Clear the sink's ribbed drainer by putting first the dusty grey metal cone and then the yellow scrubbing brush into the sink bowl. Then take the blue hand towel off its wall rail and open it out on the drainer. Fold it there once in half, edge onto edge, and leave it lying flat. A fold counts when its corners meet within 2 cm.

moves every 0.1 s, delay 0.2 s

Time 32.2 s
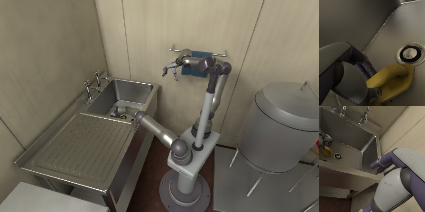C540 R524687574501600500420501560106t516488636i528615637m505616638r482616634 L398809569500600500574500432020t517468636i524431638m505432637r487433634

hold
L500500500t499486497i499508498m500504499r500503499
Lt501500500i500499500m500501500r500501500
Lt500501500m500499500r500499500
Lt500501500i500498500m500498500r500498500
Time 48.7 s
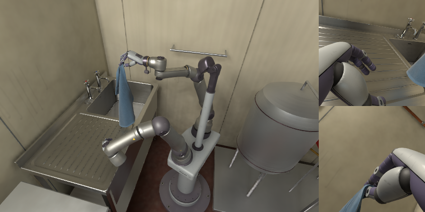C540 R437628504420558517443419513000t516543638i523556639m505555638r488553634 L431727437520564574597500474059t517487637i526411638m506411638r485410634

R485511480500497500500
R489509486
R493507490501499501500
R497502496
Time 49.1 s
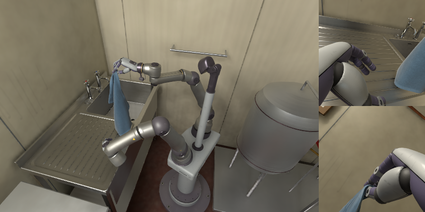C540 R431633495420558514443419511000t516543638i523556639m506555638r488553634 L431727437520564574597500474059t517487637i526411638m505411638r485410634

R499501499
hold
hold
hold
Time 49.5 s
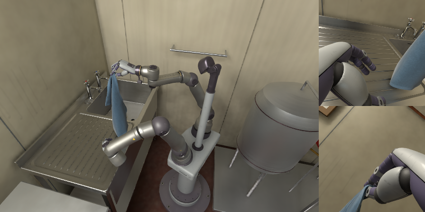C540 R430634493419557514444418510000t516543638i523556639m506555638r488553634 L431727437520564574597500474059t517487637i526411638m505411638r485410634

hold
hold
hold
hold
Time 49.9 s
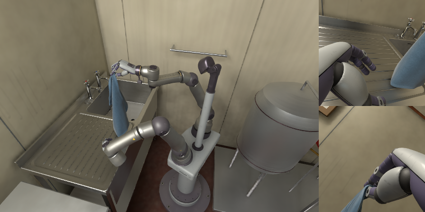C540 R430634493419557514444418510000t516543638i523556639m505555638r488553634 L431727437520564574597500474059t517487637i526411638m506411638r485410634

hold
hold
hold
hold
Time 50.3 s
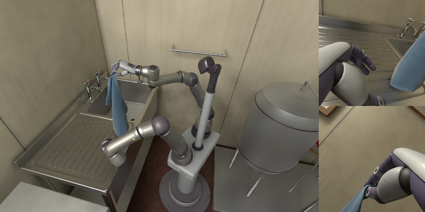C540 R430634493419557514444418510000t516543638i523556639m506555638r488553634 L431727437520564574597500474059t517487637i526411638m506411638r485410634

hold
hold
hold
hold
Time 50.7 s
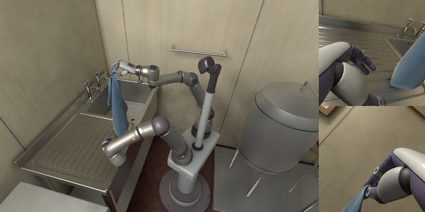C540 R430634493419557514444418510000t516543638i523556639m506555638r488553634 L431727437520564574597500474059t517487637i526411638m505411638r485410634

hold
hold
hold
hold
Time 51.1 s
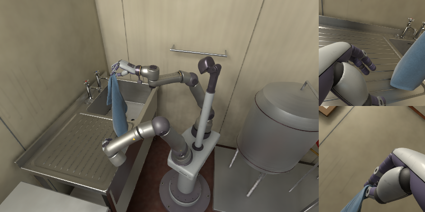C540 R430634493419557514444418510000t516543638i523556639m505555638r488553634 L431727437520564574597500474059t517487637i526411638m506411638r485410634

hold
hold
hold
hold
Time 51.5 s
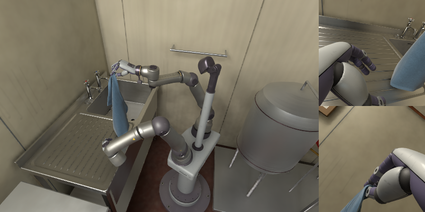C540 R430634493419557514444418510000t516543638i523556639m506555638r488553634 L431727437520564574597500474059t517487637i526411638m506411638r485410634

hold
hold
hold
hold
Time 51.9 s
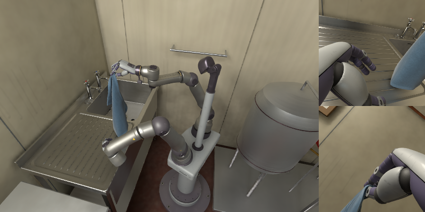C540 R430634493419557514444418510000t516543638i523556639m506555638r488553634 L431727437520564574597500474059t517487637i526411638m506411638r485410634

hold
hold
hold
hold
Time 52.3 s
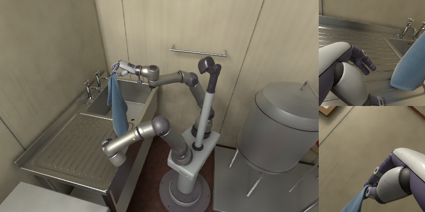C540 R430634493419557514444418510000t516543638i523556639m505555638r488553634 L431727437520564574597500474059t517487637i526411638m506411638r485410634

hold
hold
hold
hold
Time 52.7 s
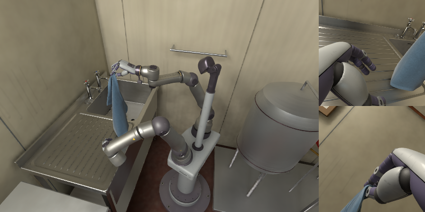C540 R430634493419557514444418510000t516543638i523556639m505555638r488553634 L431727437520564574597500474059t517487637i526411638m506411638r485410634

hold
R500499500
R501495500500499500500
R503490500
R505485499500498500500
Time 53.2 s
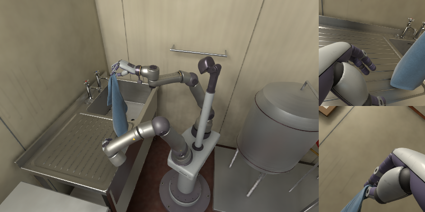C540 R430634493419557514444418510000t516543638i523556639m505555638r488553634 L431727437520564574597500474059t517487637i526411638m505411638r485410634

R505482498500498501500
R505480499500498501500
R505480499500498501500
R505483499500498501500
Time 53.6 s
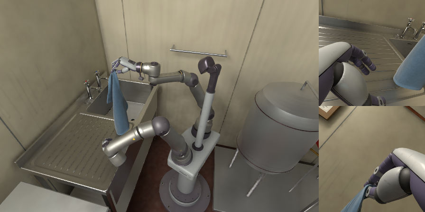C540 R432627493418557512444418508000t516543638i523556639m505555638r488553634 L431727437520564574597500474059t517487637i526411638m505411638r485410634

R504487499
R502493500
R500498500
hold
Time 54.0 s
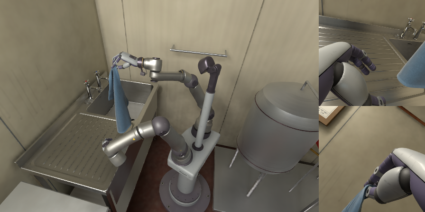C540 R434621492418556510444417507000t516543638i523556639m505555638r488553634 L431727437520564574597500474059t517487637i526411638m506411638r485410634

hold
hold
hold
hold
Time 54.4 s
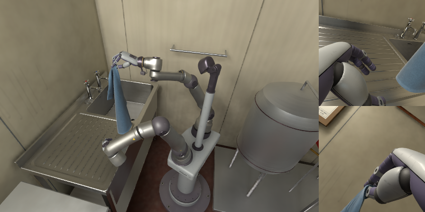C540 R434621493418556510444417507000t516543638i523556639m506555638r488553634 L431727437520564574597500474059t517487637i526411638m506411638r485410634

hold
hold
hold
hold
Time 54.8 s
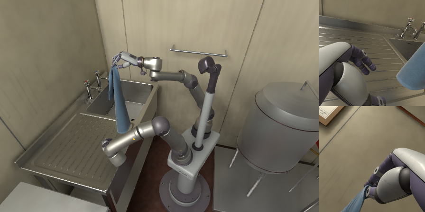C540 R433621493418556510445417507000t516543638i523556639m506555638r488553634 L431727437520564574597500474059t517487637i526411638m506411638r485410634

hold
hold
hold
hold
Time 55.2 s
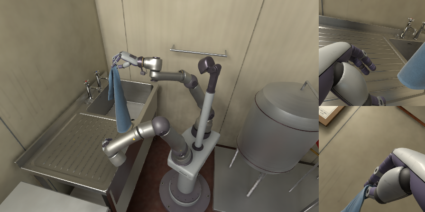C540 R433621493418556510445417507000t516543638i523556639m506555638r488553634 L431727437520564574597500474059t517487637i526411638m505411638r485410634

hold
hold
hold
hold
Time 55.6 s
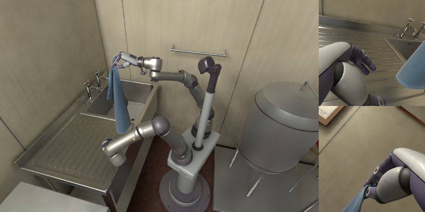C540 R433621493418556510445417507000t516543638i523556639m506555638r488553634 L431727437520564574597500474059t517487637i526411638m505411638r485410634

hold
hold
hold
hold
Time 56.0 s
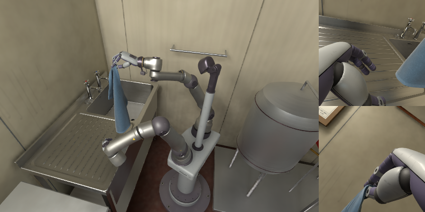C540 R433621493418556510445417507000t516543638i523556639m506555638r488553634 L431727437520564574597500474059t517487637i526411638m505411638r485410634

hold
hold
hold
hold
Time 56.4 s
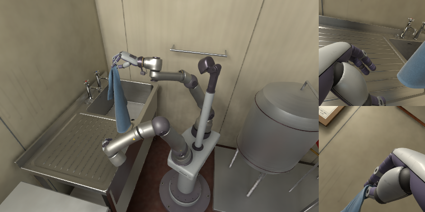C540 R433621493418556510445417507000t516543638i523556639m506555638r488553634 L431727437520564574597500474059t517487637i526411638m506411638r485410634

hold
hold
hold
hold
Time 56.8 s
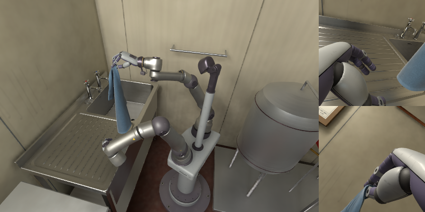C540 R433621493418556510445417507000t516543638i523556639m505555638r488553634 L431727437520564574597500474059t517487637i526411638m505411638r485410634

hold
hold
hold
hold
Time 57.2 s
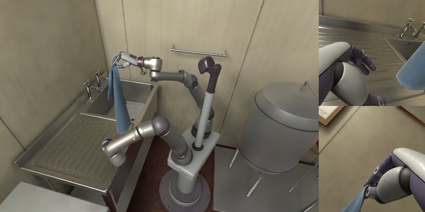C540 R433621493418556510445417507000t516543638i523556639m505555638r488553634 L431727437520564574597500474059t517487637i526411638m506411638r485410634

hold
hold
hold
hold
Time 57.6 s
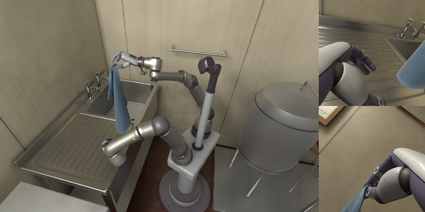C540 R433621493418556510445417507000t516543638i523556639m505555638r488553634 L431727437520564574597500474059t517487637i526411638m505411638r485410634

hold
hold
hold
hold
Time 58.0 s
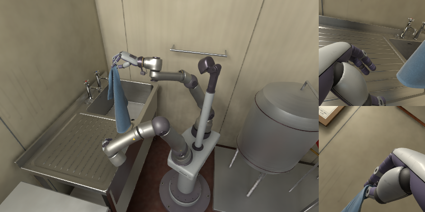C540 R433621493418556510445417507000t516543638i523556638m505555638r488553634 L431727437520564574597500474059t517487637i526411638m506411638r485410634

hold
hold
hold
hold
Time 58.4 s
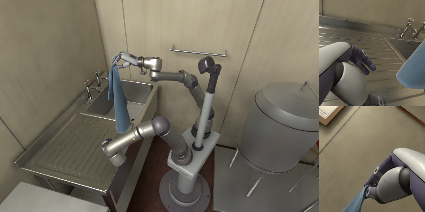C540 R433621493418556510445417507000t516543638i523556639m506555638r488553634 L431727437520564574597500474059t517487637i526411638m506411638r485410634

hold
hold
hold
hold
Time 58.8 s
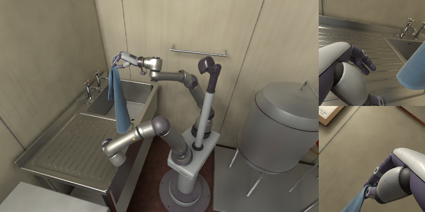C540 R433621493418556510445417507000t516543638i523556638m505555638r488553634 L431727437520564574597500474059t517487637i526411638m505411638r485410634

hold
L501500501500496500500t500502500i500498500m500498500r500498500
L503500501499493500500
L505499502499489500500i500498500
L506499503499486500500
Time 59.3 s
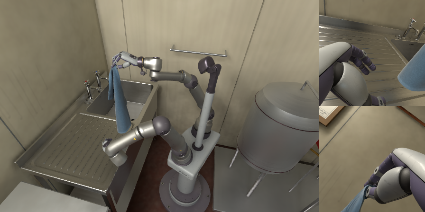C540 R433621493418556510444417507000t516543638i523556638m506555638r488553634 L431727437515565575598500481062t517488637i526409638m505409638r485409634

L508499504499484499500
L509499505499483499500
L509499505500482499500
L509498505500482499500
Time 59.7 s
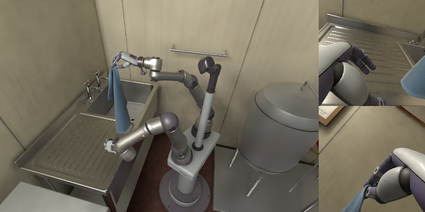C540 R433621493418556510444417507000t516543638i523556638m505555638r488553634 L433727439499565576600499502063t517488637i526409638m505409638r485408634

L510498505501482499500
L510498506502482499500
L510498506503482498500
L511498507503483498500
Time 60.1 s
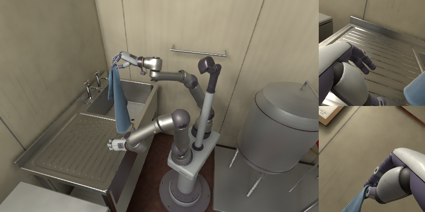C540 R433621493418556510444417507000t516543638i523556638m506555638r488553634 L437726441479564574595497530063t517488637i526409638m505409638r485408634

L511498507504483497500
L511499507505483497500
L512499507506484496500
L511500507507484495500
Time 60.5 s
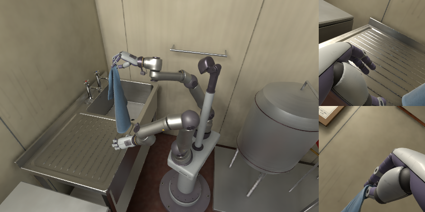C540 R434621493418556510444417507000t516543638i523556638m505555638r488553634 L441725444463560570584490553063t517488637i526409638m505409638r485408634

L511500508507485494500
L512501510507485493500
L513501512507485492500
L513501513507486491500
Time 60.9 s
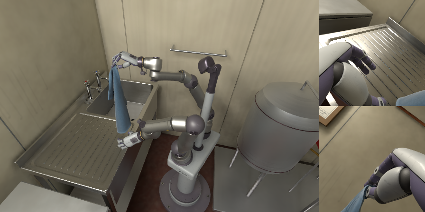C540 R433621493418556510444417507000t516543638i523556638m505555638r488553634 L446725448450557566565475571063t517488637i526409638m505409638r485408634

L512501514506487490500
L512501516505487490500
L514501519503486489500
L514500520501486489500
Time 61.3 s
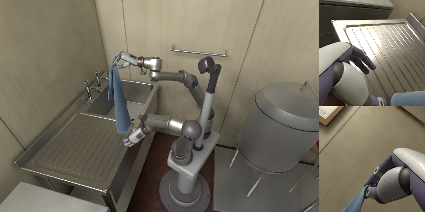C540 R434621493418556510445417507000t516543638i523556638m505555638r488553634 L452726454446559560544460580063t517488637i526409638m505409638r485408634

L514500521499486490500
L514499522497486491500
L512498523495486492500
L511497525493486493500
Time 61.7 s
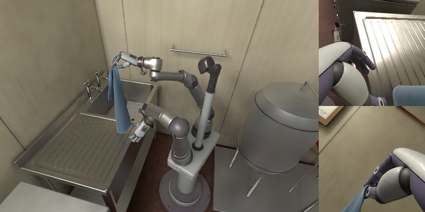C540 R433621493418556510444417507000t516543638i523556638m506555638r488553634 L457726462444567548523457587063t517488637i526409638m505409638r485408634

L509497525490487496500
L508497525489487498500
L506498524488487500500
L503499524487488502500
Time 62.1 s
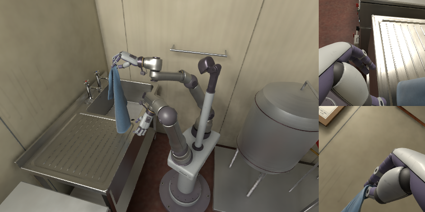C540 R434621493418556510444417507000t516543638i523556638m505555638r488553634 L462725472441577523498470596063t517488637i526409638m505409638r485408634

L502501524487489503500
L501502523487489505500
L500503522488490506500
L499504519489492506500
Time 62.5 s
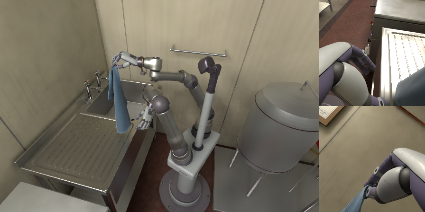C540 R434621493418556510444417507000t516543638i523556638m505555638r488553634 L463725480436577499484487598063t517488637i526409638m506409638r485408634

L499504515491494505500
L499503511494496504500
L500502505497498502500
hold
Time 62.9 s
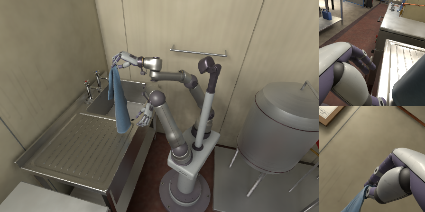C540 R433621493418556510444417507000t516543638i523556638m505555638r488553634 L463726487432571482474500597063t517488637i526409638m506409638r485408634

L500500500
hold
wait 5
R502498498 L502500500500499500500
R504496496500501500500 L504501501501498501500
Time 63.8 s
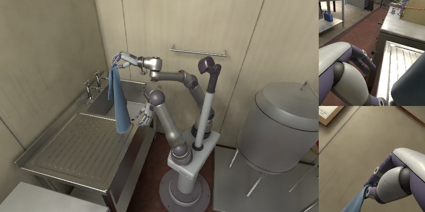C540 R433621493418556510445417507000t516543638i523556638m506555638r488553634 L463726487432571482474500597063t517488637i526409638m506409638r485408634

R508494492501503501500 L507501502502497501500
R510494488502504501500 L510501503503496502500
R514491486501505501500 L514501504504495502500
R516491485501506501500 L516502505505494502500
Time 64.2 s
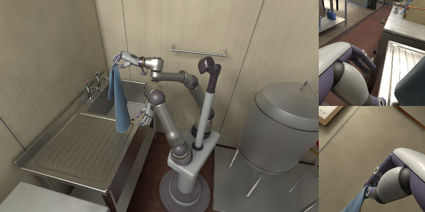C540 R437618489418555514446416508000t516543638i523556638m506555638r488553634 L466726487431570480470497595063t517488637i526409638m505409638r485408634

R520490485501507502500 L519502505505493503500
R521491485502508502500 L520502505505492503500
R522492487501509501500 L522502505505491503500
R522495488501511501500 L523502505505490503500
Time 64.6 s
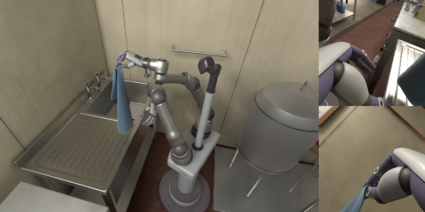C540 R445614483418553523449415512000t516543638i523556638m505555638r488553634 L474727490430568478460488591063t517488637i526409638m506409638r485408634

R523497491501512501500 L524501505505490504500
R523498494500513501500 L525501505504490504500
R521501497500514501500 L524501505503490503500
R521504499500514501500 L523500504503490503500
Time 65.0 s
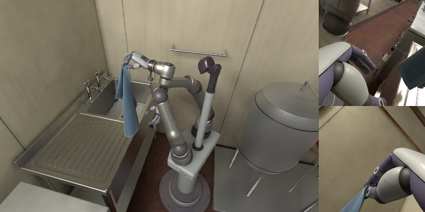C540 R455612480423551537453414520000t516543638i523556638m505555638r488553634 L484728492430566472448480583063t517488637i526409638m506409638r485408634

R520506501500515501500 L522499503503491503500
R519507503500515501500 L521500502503492503500
R516509504499515501500 L518500502502492502500
R515509507499514501500 L516499502501493502500
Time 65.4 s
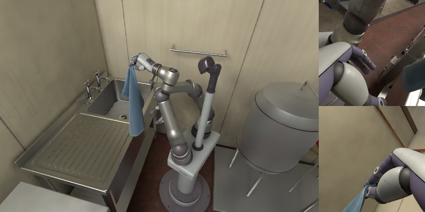C540 R465615481433550555461413531000t516543638i523556638m506555638r488553634 L495727493431564465437473573063t517488637i526409638m505409638r485408634

R512512505500513500500 L512499501501495502500
R513511506499513500500 L509500501501496501500
R509510505499511500500 L505500500
R507509504500509500500
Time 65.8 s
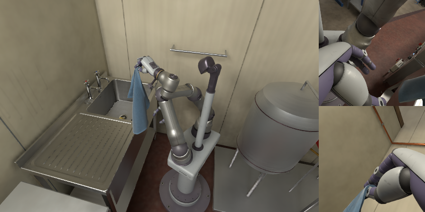C540 R471619484443550565468413538000t516543638i523556638m506555638r488553634 L500727493433563461433471568063t517488637i526409638m506409638r485408634

R505506504500506500500
R503504502500504500500
R502502502
hold
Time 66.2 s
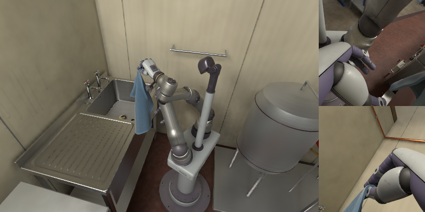C540 R473621486449550570472413541000t516543638i523556638m505555638r488553634 L500727493433563460432471567063t517488637i526409638m506409638r485408634

hold
hold
hold
hold
